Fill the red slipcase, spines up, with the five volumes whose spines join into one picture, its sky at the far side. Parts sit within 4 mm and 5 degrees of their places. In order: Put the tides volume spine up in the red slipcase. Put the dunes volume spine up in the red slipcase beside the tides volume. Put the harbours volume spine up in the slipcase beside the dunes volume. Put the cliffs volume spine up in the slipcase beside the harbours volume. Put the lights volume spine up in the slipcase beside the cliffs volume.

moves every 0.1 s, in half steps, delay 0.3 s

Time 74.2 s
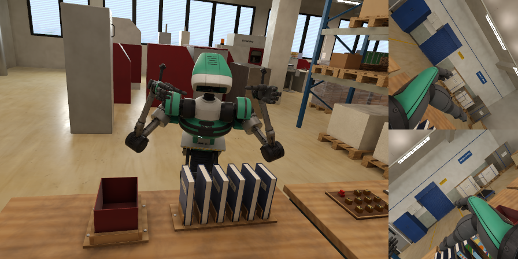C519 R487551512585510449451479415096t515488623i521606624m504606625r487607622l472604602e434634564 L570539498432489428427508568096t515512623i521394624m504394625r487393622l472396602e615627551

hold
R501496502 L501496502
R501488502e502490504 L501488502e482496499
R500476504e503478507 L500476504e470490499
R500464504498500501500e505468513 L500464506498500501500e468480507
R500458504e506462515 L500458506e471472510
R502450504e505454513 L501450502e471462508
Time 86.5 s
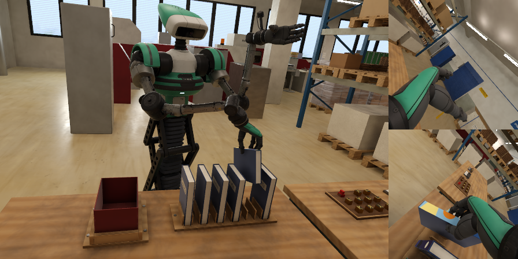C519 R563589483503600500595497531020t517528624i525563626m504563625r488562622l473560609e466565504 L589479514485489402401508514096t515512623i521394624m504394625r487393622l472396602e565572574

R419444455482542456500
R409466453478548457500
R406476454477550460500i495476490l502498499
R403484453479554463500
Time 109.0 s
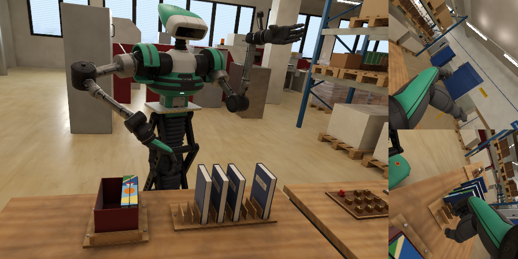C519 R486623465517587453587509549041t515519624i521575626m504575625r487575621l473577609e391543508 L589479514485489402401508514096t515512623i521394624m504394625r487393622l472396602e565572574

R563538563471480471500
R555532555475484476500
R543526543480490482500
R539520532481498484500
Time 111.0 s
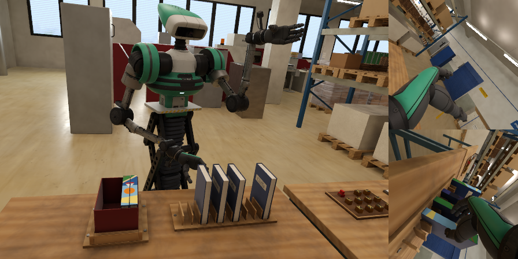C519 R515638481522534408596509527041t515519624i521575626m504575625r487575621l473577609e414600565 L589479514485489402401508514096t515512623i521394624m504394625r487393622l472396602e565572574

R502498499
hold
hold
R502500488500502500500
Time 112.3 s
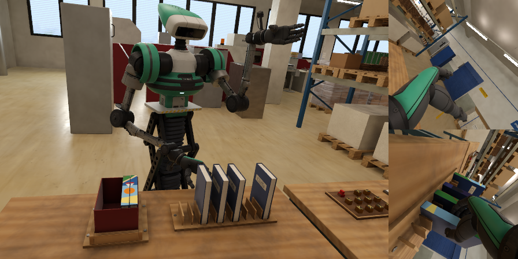C519 R517638471521534408596509526029t515525624i521568626m504569625r487570621l473572609e417600556 L589479514485489402401508514096t515512623i521394624m504394625r487393622l472396602e565572574

Rt501515495i500491496m501500498
Rt503530488i499484494m501497497
Rt505539481i499477491m501492496r501495498
Rt504537482r501494498
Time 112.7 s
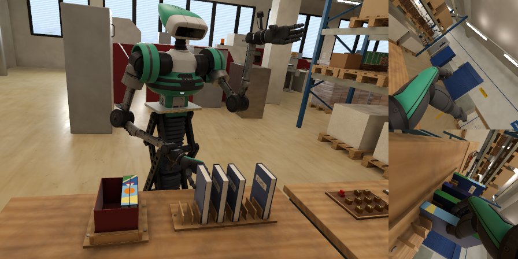C519 R517638471521534408596509526022t515528625i521565626m504564625r487562622l473562609e417600556 L589479514485489402401508514096t515512623i521394624m504394625r487393622l472396602e565572574

Rt504537482i498474490m500489496r501493498l500497500
R500500500
Rm500490496l500497499
R500500500
R500500500
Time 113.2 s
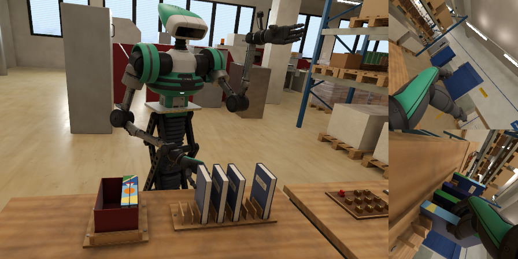C519 R517638471521534408596509526020t516530624i517565625m504564625r487562622l473561610e417600556 L589479514485489402401508514096t515512623i521394624m504394625r487393622l472396602e565572574

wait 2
R500494500504502500500
R499486503512502502500t503538482m501491497
R499470509526500505500
R499456513540500507500
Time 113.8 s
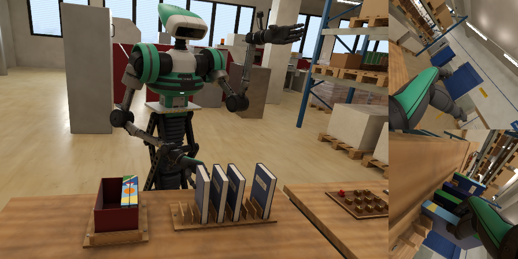C519 R517638471521534408596509526019t516529624i515564625m503563625r487561622l472559609e417600556 L589479514485489402401508514096t515512623i521394624m504394625r487393622l472396602e565572574

R497446519552500511500
R496444521561500512500t502538482i505474490l499500500
R497450514566500514500m501492497l500499500
R499462503569500515500t500538482i501475491
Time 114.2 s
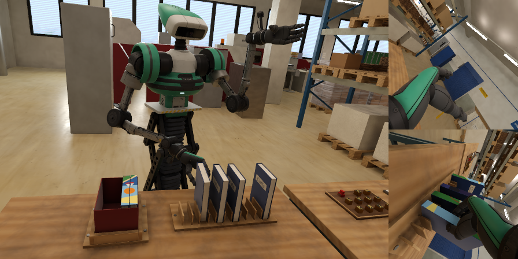C519 R516633473518554418596508527019t516529624i515564625m503563625r487561621l473559609e414598547 L589479514485489402401508514096t515512623i521394624m504394625r487393622l472396602e565572574

R501472487571500516500i493481493m500493497l501498500
R504470477571500516500
R506434478564500513500t501540481i495480492
R506392482552500511500i498478491l502497499e570464428
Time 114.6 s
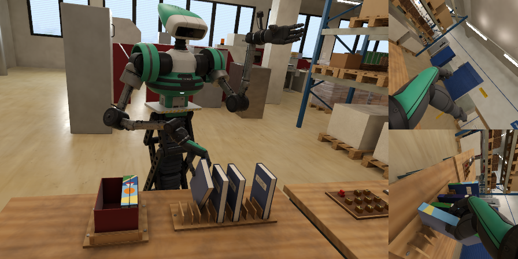C519 R516625476512586451595504530020t517527625i527562626m504562625r487561622l472560609e420594531 L589479514485489402401508514096t515512623i521394624m504394625r487393622l472396602e565572574

R502364488536500509500
R500356494522502506500
R493360492507512497500i498477491r501494498l500499500
R483372485498522490500
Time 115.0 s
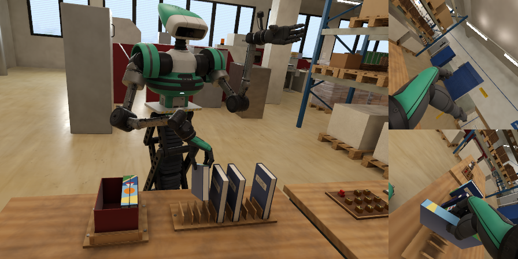C519 R516610473503600491595499531020t515529624i522564626m503563625r487561622l473559609e433587516 L589479514485489402401508514096t515512623i521394624m504394625r487393622l472396602e565572574

R464408476492540481500
R448442467488556477500e448524532
R435470464488566477500
R431480463489566479500
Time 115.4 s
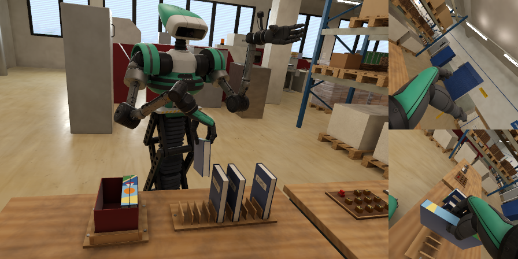C519 R513581471509600495598492516020t515529624i520564626m503563625r488561622l473560609e433582510 L590479514485489402401508514096t515512623i521394624m504394625r487393622l472396602e565572574

R430490462492568481500
R429496460493568483500
R428500460496568484500e477532561
R424504462497568486500e492532559
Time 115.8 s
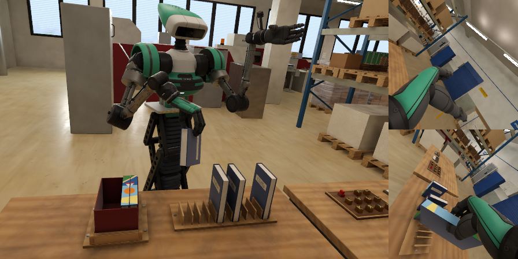C519 R501577463518597483595478477020t515529624i520564626m503563625r488561622l473559609e421588521 L589479514485489402401508514096t515512623i521394624m504394625r487393622l472396602e565572574

R425506464498570486500
R425508464501570487500
R425510466503570486500
R424512468505570485500
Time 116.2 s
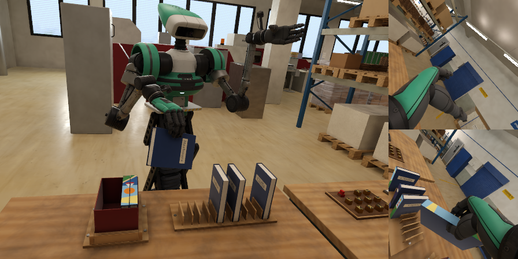C519 R484578454518594471565467432020t515529624i520564626m503563625r488561622l473559609e418595533 L589479514485489402401508514096t515512623i521394624m504394625r487393622l472396602e565572574

R428514471505568485500i500476491l500498499
R429512475505568487500
R433514478507568486500
R436516481508570484500
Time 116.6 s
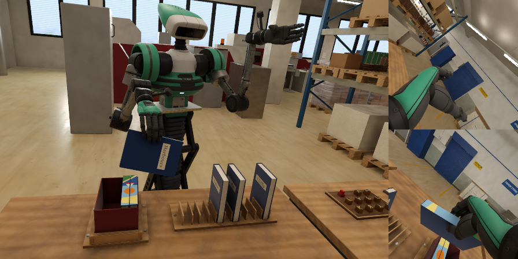C519 R470580447514593467526464410020t515529624i520564626m503563625r488561622l473559609e423599541 L589479514485489402401508514096t515512623i521394624m504394625r487393622l472396602e565572574

R441518483508570484500e522500491
R445518486508568484500e515496483
R448518489506568482500e515496479
R454520493508568482500e516494476
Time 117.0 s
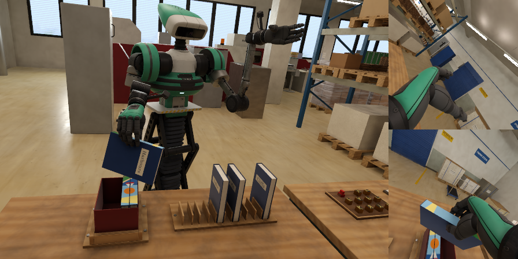C519 R456584443509594467477469408020t515529624i522564626m504563625r488561622l473559609e430600542 L589479514485489402401508514096t515512623i521394624m504394625r487393622l472396602e565572574

R462520496505568481500e522494476
R466520497502566480500i498477491m501494498l501498500e521492476
R474522500501560480500e513494479
R479518502500552485500e517494482
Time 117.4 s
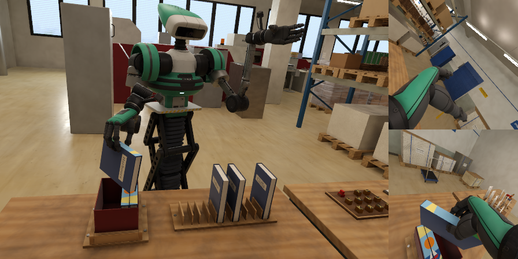C519 R443589441506594467428481433020t515529624i522564626m504563625r488561622l473559609e433599538 L589479514485489402401508514096t515512623i521394624m504394625r487393622l472396602e565571574

R488512503500538489500e521496489
R495506504499524492500e519498494
hold
hold
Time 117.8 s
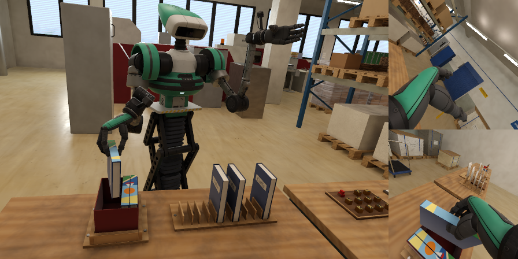C519 R439593440505594465407491464020t515529624i523564626m504563625r488561622l474560609e437598534 L589479514485489402401508514096t515512623i521394624m504394625r487393622l472396602e565572574

hold
hold
hold
R502506504498502501500
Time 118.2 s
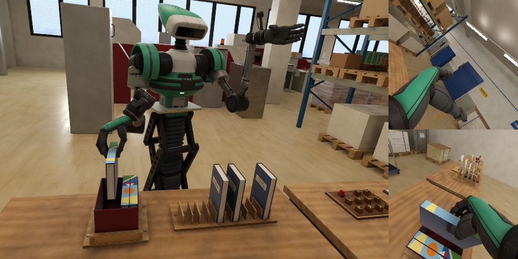C519 R439594441505593465405493469020t515529624i523564626m504563625r488561622l474560609e438598534 L589479514485489402401508514096t515512623i521394624m504394625r487393622l472396602e565572574

R502516506494504500500
R503526507
R502526506t503539482r500493497l500497499
R503522507
R506518510
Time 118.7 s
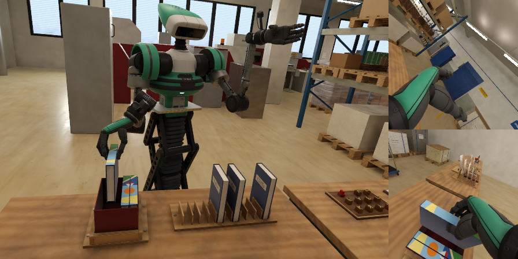C519 R439598441504593462405492471020t515529624i523564626m504563625r488561622l474560609e438599537 L589479514485489402401508514096t515512623i521394624m504394625r487393622l472396602e565572574

R511512515
R512510514503500501500
R510516509504500500500
R507530501506500498500e497502503
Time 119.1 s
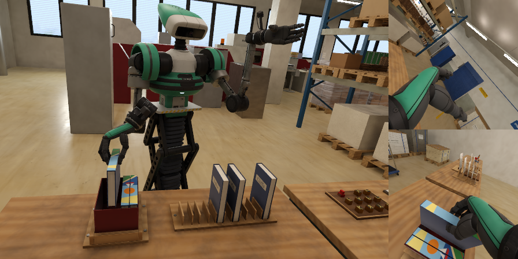C519 R440602443504593462405492470020t516528624i523564626m504563625r487560621l474559609e438600541 L589479514485489402401508514096t515512623i521394624m504394625r487393622l472396602e565572574

R507548495507500497500e479500496
R504560490509500496500e462496487
R501568491510500494500e463494489
R499566492510500492500e480496498
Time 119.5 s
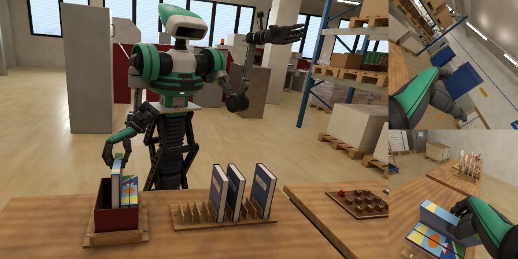C519 R442608443505594465405494470020t516528624i523564626m504563625r487561621l473559609e437601541 L589479514485489402401508514096t515512623i521394624m504394625r487393622l472396602e565572574

R498554496
R500538500
R501518502
hold
